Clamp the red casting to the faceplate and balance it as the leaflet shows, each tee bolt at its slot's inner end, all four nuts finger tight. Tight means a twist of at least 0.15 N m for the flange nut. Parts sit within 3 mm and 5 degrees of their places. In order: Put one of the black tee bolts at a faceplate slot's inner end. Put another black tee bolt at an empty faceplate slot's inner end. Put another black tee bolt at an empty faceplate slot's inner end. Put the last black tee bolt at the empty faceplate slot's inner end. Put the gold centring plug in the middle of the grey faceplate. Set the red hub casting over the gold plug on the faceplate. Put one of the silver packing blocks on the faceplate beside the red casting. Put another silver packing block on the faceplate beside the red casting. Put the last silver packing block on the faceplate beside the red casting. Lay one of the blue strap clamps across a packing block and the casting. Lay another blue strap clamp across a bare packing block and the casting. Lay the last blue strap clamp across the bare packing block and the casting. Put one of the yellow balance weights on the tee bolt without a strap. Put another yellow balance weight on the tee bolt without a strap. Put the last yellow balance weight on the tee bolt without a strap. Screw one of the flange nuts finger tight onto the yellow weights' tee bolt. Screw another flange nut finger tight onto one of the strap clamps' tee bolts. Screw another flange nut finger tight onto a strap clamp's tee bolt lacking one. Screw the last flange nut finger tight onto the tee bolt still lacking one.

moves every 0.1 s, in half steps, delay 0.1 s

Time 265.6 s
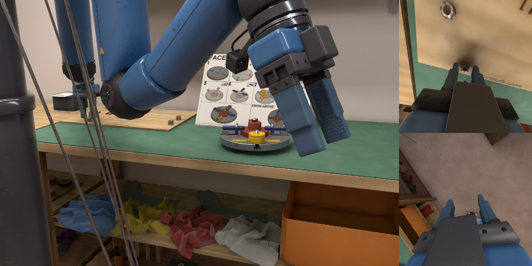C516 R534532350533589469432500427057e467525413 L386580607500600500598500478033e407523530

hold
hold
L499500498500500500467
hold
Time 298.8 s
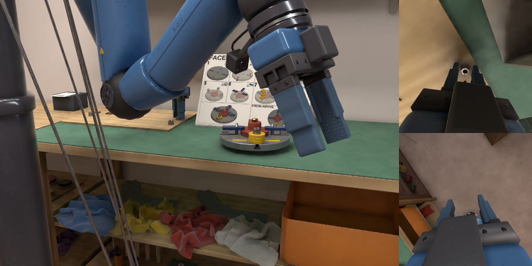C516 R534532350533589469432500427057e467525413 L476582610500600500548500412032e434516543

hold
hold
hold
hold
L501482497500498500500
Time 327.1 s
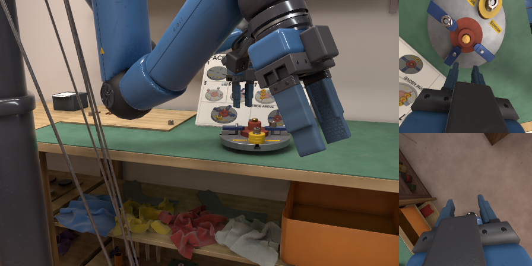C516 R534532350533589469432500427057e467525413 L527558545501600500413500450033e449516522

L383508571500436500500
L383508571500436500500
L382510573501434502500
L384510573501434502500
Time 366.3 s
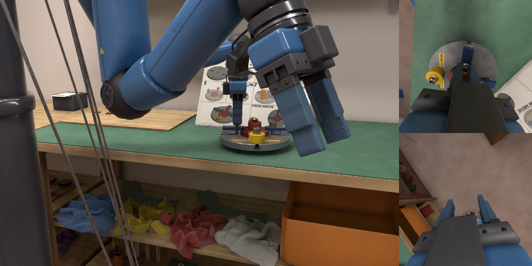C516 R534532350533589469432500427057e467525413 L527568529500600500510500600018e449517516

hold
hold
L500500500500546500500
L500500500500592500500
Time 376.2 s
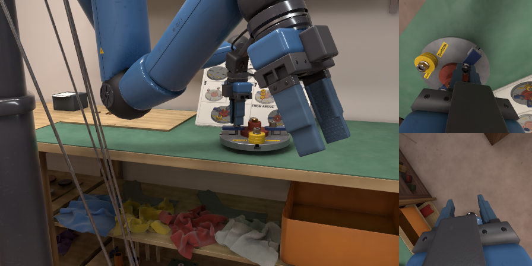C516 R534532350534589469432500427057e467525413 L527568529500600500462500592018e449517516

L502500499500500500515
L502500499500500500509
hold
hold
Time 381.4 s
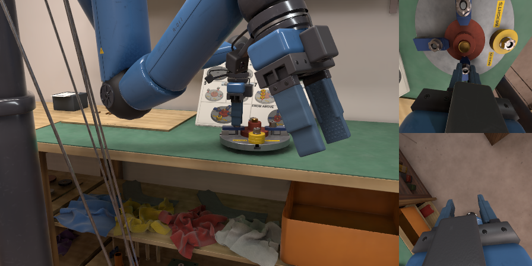C516 R534532350533589469432500427057e467525413 L527569529499600499452499412018e449517516

L503500501502614499500
L503500501502614499500
L503500501499614498500
L502500499499614498500
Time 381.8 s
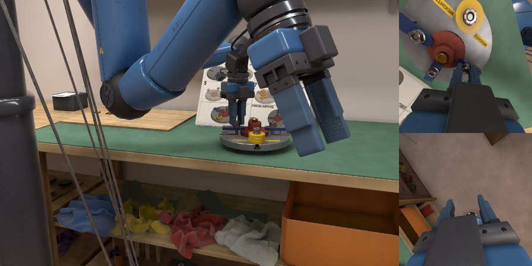C516 R534532350534589469432500427057e467525413 L527569529499600500402499480018e449517516

L502498499501614497500
L502498499501614497500
L502498499499614498500
L502498499499614498500
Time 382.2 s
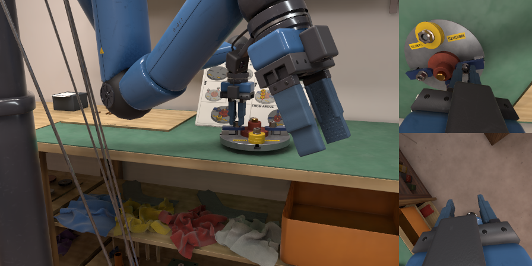C516 R534532350533589469432500427057e467525413 L527569529500600500421500562018e449517516

L502498499499588498500
L500500500499542498500
hold
L502500499500500500500
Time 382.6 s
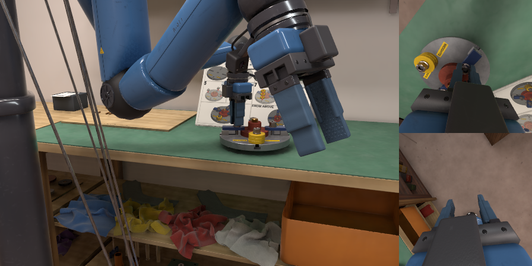C516 R534532350533589469432500427057e467525413 L527569529500600500462500592018e448517516

hold
hold
hold
L500498500499500498515
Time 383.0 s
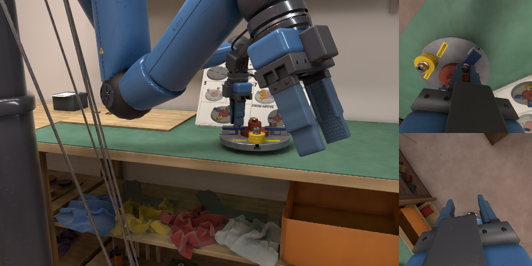C516 R534532350534589469432500427057e467525413 L527569529499600500462500592018e449517516

L500498500499500498509
hold
hold
hold
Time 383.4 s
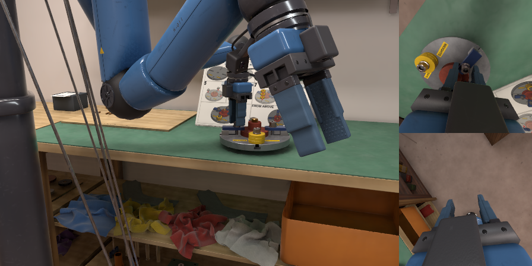C516 R534532350533589469432500427057e467525413 L527568529500600500462500592033e449517516

hold
hold
hold
L500500500500474500500
L500500500500428500500
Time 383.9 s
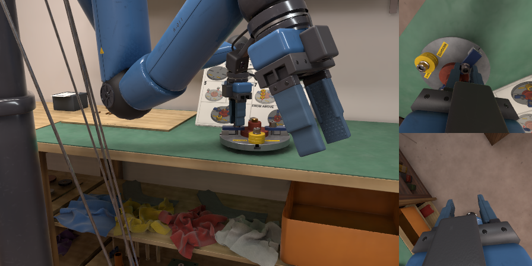C516 R534532350533589469432500427057e467525413 L527569529500600500459500591027e448517516

L500500500500396500500
L500500500500388500500
L500500500500386500500
L500500500500386500500
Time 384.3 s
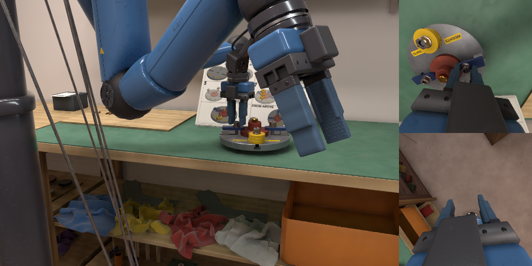C516 R534532350533589469432500427057e467525413 L527569529500600500407500537027e448517516

L500500500500386500500
L500500500500388500500
L497498499498386501500
L497498499498386501500
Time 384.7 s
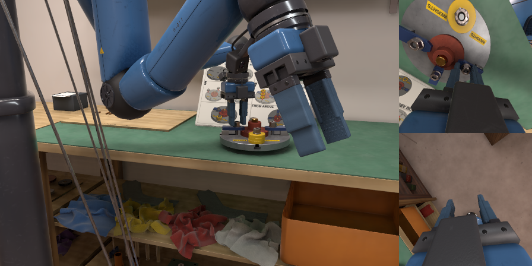C516 R534532350533589469432500427057e467525413 L527569529500600500412500453027e448518516

L500500500500388500500
L500500500501386502500
L500500500500386500500
L500500500500386500500
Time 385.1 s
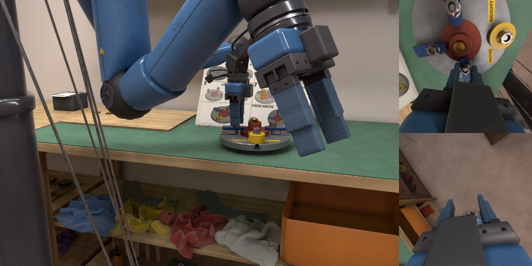C516 R534532350533589469432500427057e467525413 L527569529500600500480500402027e448517516

L500500500500386500500
L500498500500386500500
L500498500500388500500
L500500500500386500500
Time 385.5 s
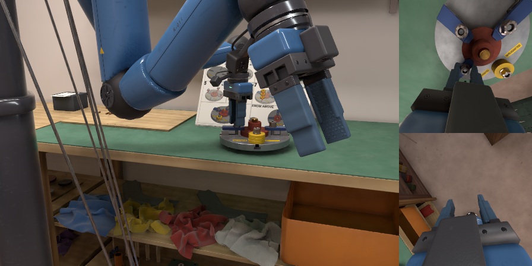C516 R534532350533589469432500427057e467525413 L527569529500600500562500422027e449517516

L500500500500386500500
L500500500500386500500
L500500500499386498500
L498500501499386498500
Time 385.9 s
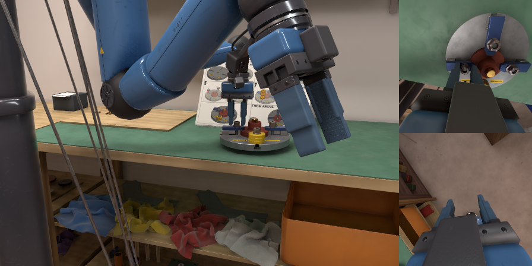C516 R534532350533589469432500427057e467525413 L527569529500600500600500497027e449517516

L498498501500386500500
L500498500500386500500
L500500500500414500473
L500500500500460500500
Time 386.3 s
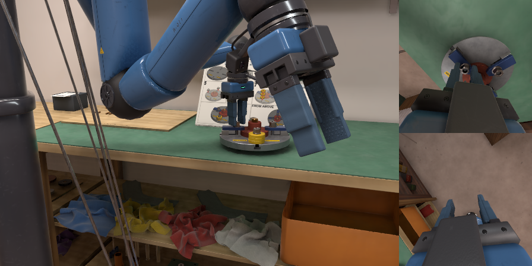C516 R534532350533589469432500427057e467525413 L527569529500600500568500573027e448517516

L500500500500490500500
hold
hold
hold
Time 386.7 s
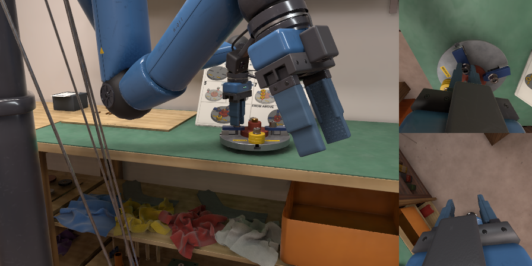C516 R534532350533589469432500427057e467525413 L527569529500600500561500579018e449517516

L500500500500526500500
L500500500500570500500
L500500500500598500500
L500500500500608500500
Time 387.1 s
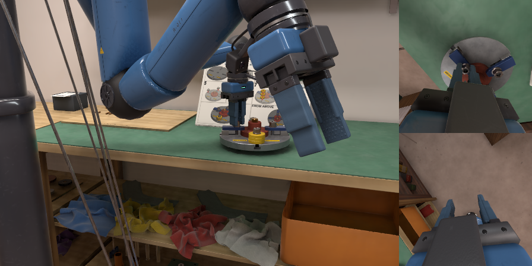C516 R534532350533589469432500427057e467525413 L527569529500600500589500545018e449517516

L500500500500610500500
L500500500500608500500
L500500500500608500500
L501500502500610500500
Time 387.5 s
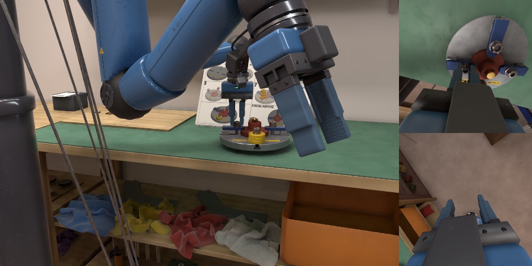C516 R534532350533589469432500427057e467525413 L527569529500600500593500464018e448517516

L501500502500610500500
L501500502500610500500
L501500502502610499500
L503500501502608499500
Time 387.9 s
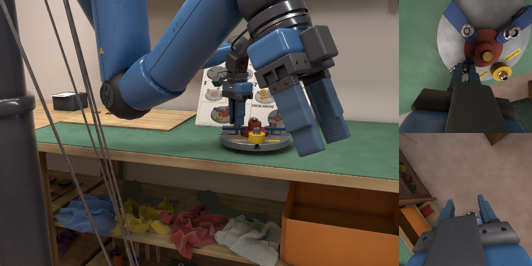C516 R534532350534589469432500427057e467525413 L527569529500600499535499406018e448518516

L503498501502610499500
L503498501502610499500
L503498501502610499500
L502498499502610499500
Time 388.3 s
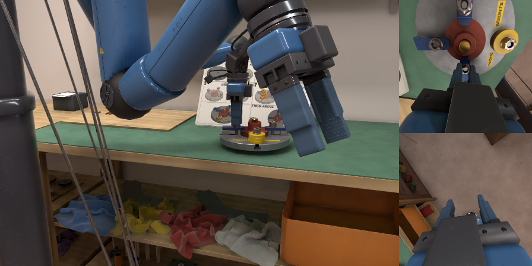C516 R534532350533589469432500427057e467525413 L527569529500600499454500411018e448517516

L502498499502610499500
L502498499500610500500
L502498499500586500500
L501498502500542500500
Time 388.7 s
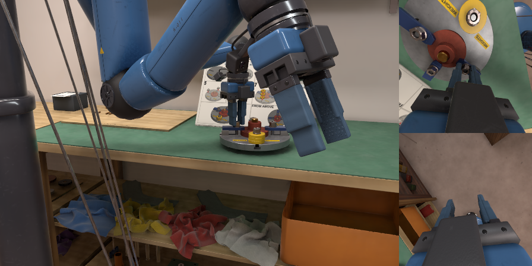C516 R534532350533589469432500427057e467525413 L527569529500600500406500466021e449517516

L501500502
hold
hold
L501500502500502500515
L501500502500502500507
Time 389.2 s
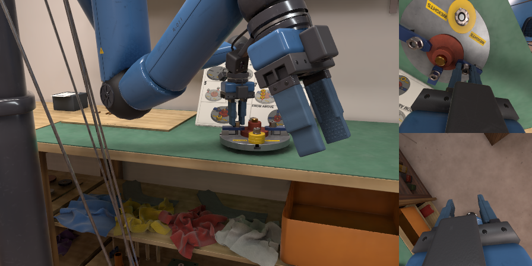C516 R534532350534589469432500427057e467525413 L527569529500600500404500471021e449517516

hold
hold
L500500500
hold
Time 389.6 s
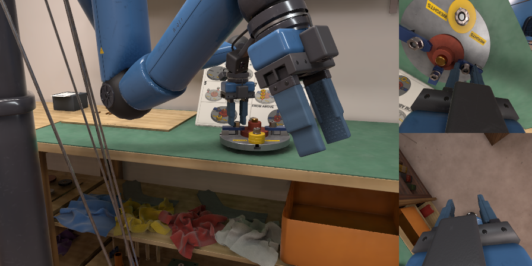C516 R534532350533589469432500427057e467525413 L527569529500600500404500472028e449517516

hold
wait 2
L500486500
L498468501499498498540
L494450507499494496540
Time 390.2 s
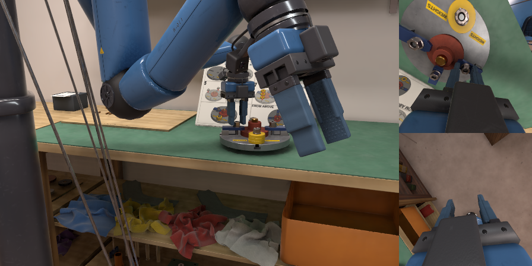C516 R534532350533589469432500427057e467525413 L527566529500600500404500472028e449517516

L486442514499490496540
L471450530496478495540
L457466546495466491540
L445474559494456489540
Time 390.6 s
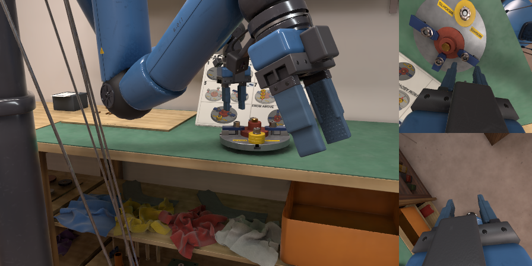C516 R534532350533589469432500427057e467525413 L522555534504600498409503459055e443519518

L438474568491450488532
L431472574493446486500
L428470578494442485500
L430468577496442484500
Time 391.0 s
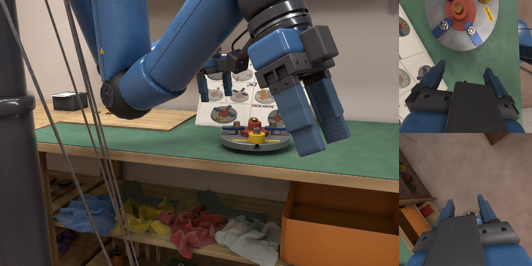C516 R534532350533589469432500427057e467525413 L508549549516599496432509427094e431523519

L432470576497444486500
L439474567498452490500
L451480557499462492500
L465486543500472496500
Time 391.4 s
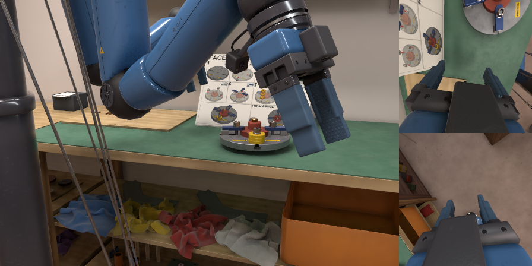C516 R534532350534589469432500427057e467525413 L494543565527596502467512406094e423524519

L477490530501480497500
L488494515500488500500
hold
hold
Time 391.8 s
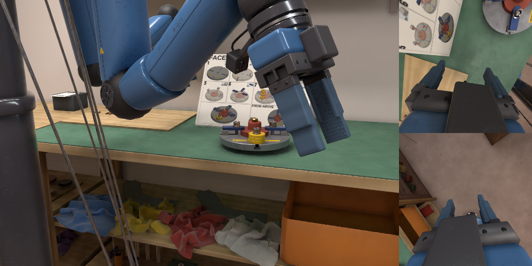C516 R534532350533589469432500427057e467525413 L489541570528596506480512403094e422524519

hold
hold
hold
hold
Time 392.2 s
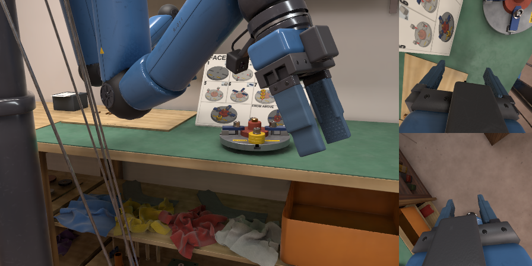C516 R534532350533589469432500427057e467525413 L490541570528596506479512403094e422524519

hold
hold
hold
hold
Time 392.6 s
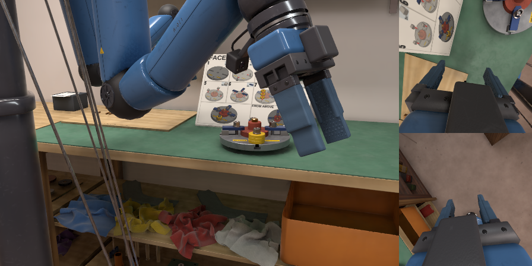C516 R534532350533589469432500427057e467525413 L490541570528596506479512403094e422524519

hold
hold
hold
hold
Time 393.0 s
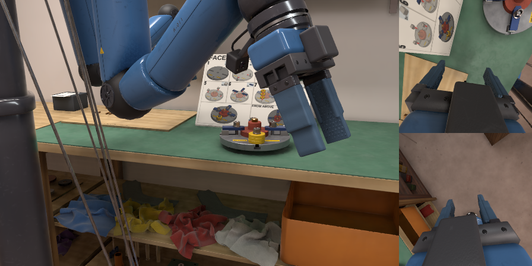C516 R534532350533589469432500427057e467525413 L490541570528596506479512403094e422524519

done
